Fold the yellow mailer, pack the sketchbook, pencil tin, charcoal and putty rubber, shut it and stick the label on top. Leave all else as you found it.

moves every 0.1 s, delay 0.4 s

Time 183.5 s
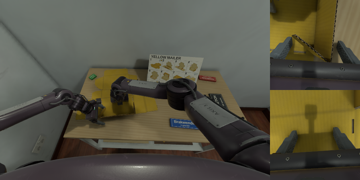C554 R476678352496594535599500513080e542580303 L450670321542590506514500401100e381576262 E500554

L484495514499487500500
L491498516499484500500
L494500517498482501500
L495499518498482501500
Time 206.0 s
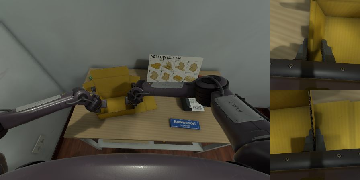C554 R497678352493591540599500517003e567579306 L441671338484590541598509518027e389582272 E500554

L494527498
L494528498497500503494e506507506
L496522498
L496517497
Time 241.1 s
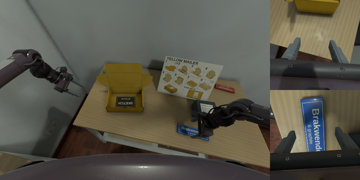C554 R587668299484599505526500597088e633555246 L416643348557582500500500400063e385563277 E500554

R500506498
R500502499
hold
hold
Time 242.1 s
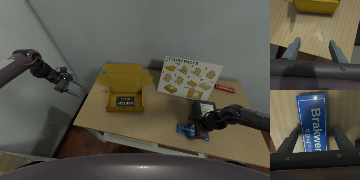C554 R587679299484599505526500597080e632559252 L416643348557582500500500400063e385563277 E500554

hold
hold
hold
hold
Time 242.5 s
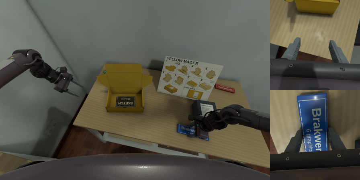C554 R587678299483599504526500597056e632559252 L416643348557582500500500400063e385563277 E500554

R500495499
R499489500
R491479504
R481471508
R471474512500499500500e496499517
R463480516500498500500e492502530
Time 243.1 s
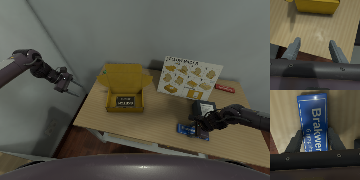C554 R587677299484599504526500597055e632558251 L416643348557582500500500400063e385563277 E500554

R458484519500498500500e489504537
R457485519500498500500e485505540
R457484519500498500500
R458484519500498501500
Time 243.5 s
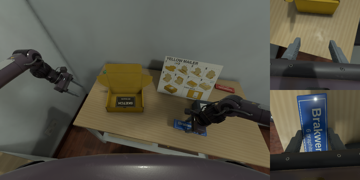C554 R577667304483598505525499597055e631557253 L416643348557582500500500400063e385563277 E500554

R458485518500498501500
R458486519500497500500
R458486520500496500500e469498540
R458486521500495500500 L501499499
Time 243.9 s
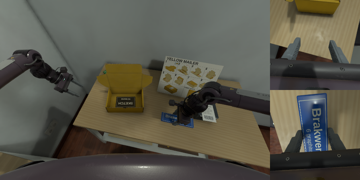C554 R558660312483598504522500598055e625559269 L416643348557582500500500400063e386563277 E500554

R458487521500495500500
R458488520500495500500
R458489520501494500500
R458491520501495500500
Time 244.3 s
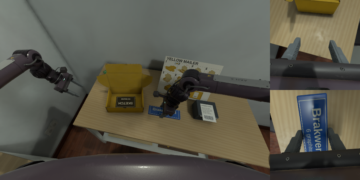C554 R538654321483598503517500599055e614559286 L416643348557582500500500400063e385563277 E500554

R458497520500496500500
R458502521500497501500e455502519
R458505521501497501500e453501516
R459507521501497500500
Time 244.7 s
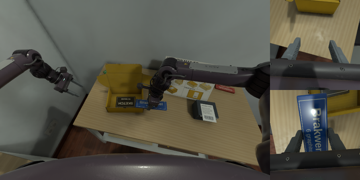C554 R519649330483599501508500600055e598559299 L416643348557582500500500400063e386563277 E500554

R459508520501498500500
R460509519501498500500
R468516516501498500500
R477524511501498501500
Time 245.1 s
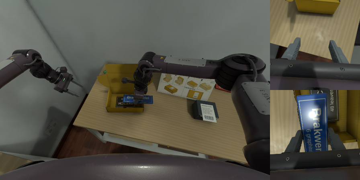C554 R502650339483598500504500600055e578559307 L417643348557582500500500400063e386563276 E500554

R488535506
R497540502
R502533500
R502520499
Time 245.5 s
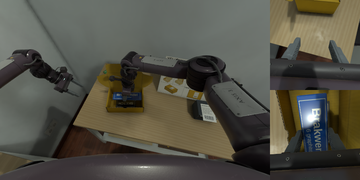C554 R485656347483599500500500600055e556563309 L417643348557582500500500400063e386563276 E500554

R502511498
R502507498500500500515
R502503498
hold
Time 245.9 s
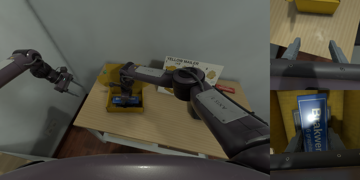C554 R481672349482598500499500600055e546571306 L417643348557582500500500400063e386563276 E500554

hold
hold
hold
hold
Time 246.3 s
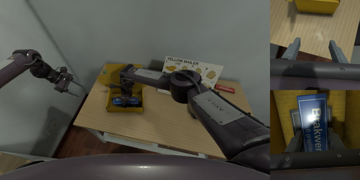C554 R481675350482598500499500600055e544574305 L417643348557582500500500400063e386563276 E500554

hold
hold
hold
hold
hold
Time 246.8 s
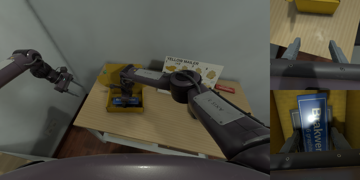C554 R481675349482598500499500600070e544574305 L417643348557582500500500400063e386563276 E500554

R502478498
R502457497e514475510
R507453496
R513459491
R522468485
R531477480
R537484477
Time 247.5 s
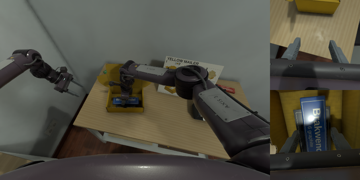C554 R481669349482598500499500600070e549568307 L417643348557582500500500400063e386563276 E500554

R540489476
R542497477
R542504479e539499488
R542512480e534501487
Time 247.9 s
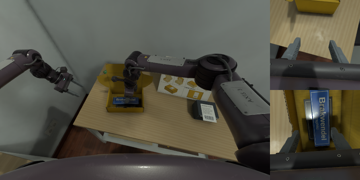C554 R490652343482598500499499600070e565561309 L417643348557582500500500400063e386563276 E500554

R538516481
R524511487
hold
hold
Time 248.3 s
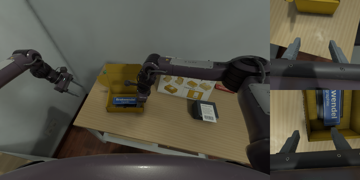C554 R508650334482598500499499600070e585560305 L417643348557582500500500400063e386563276 E500554

hold
hold
hold
hold
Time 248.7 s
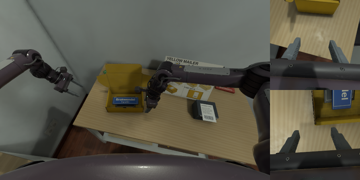C554 R519655329482598500499499600070e594561301 L416643348557582500500500400063e385563277 E500554

R502500500
R501500500
hold
hold
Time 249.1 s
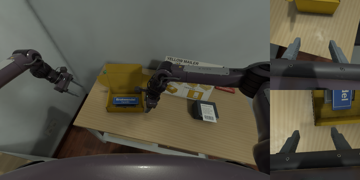C554 R519655329482598500499500600070e595561301 L417643348557582500500500400063e386563276 E500554

hold
B499498501
B497493505
B493485511
